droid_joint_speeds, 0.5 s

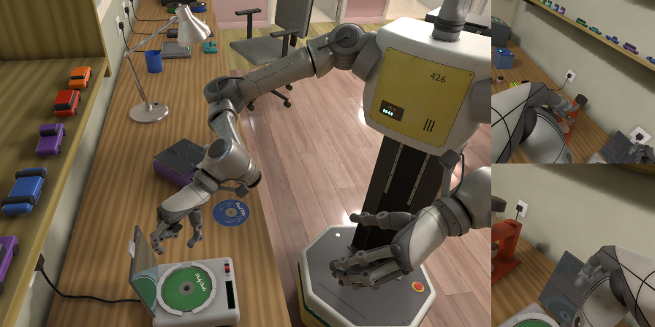R joints 53 47 -59 101 16 -69 89, 773 -189 942, 33 13 -94, 92 -27 29, 35, tips 14 16 126, 16 87 127, 7 47 80, -11 43 71. L joints 35 42 -5 119 -129 71 -95, 627 123 1114, 28 -83 -48, -94 -34 4, 104, tips 9 10 133, 25 -112 135, 7 -113 135, -11 -113 131. Torso joints 703. Camera 1035 274 1600, -56 -54 -63, -70 71 1

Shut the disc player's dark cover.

[-0.07, -0.02, 0.11, -0.30, -0.53, 0.34, 0.21, 0.64, -0.001, -0.002, 0.002, 0.000, 0.002, 0.004, 0.000, 0.000, 0.000, 0.000, 0.000, 0.000, 0.00, 0.00, 0.00, 0.00, 0.00, 0.00, 0.00, 0.00, 0.000, 0.000, 0.000, 0.000, 0.000, 0.000, 0.000, 0.000, 0.000, 0.000, 0.000, 0.000, 0.001]
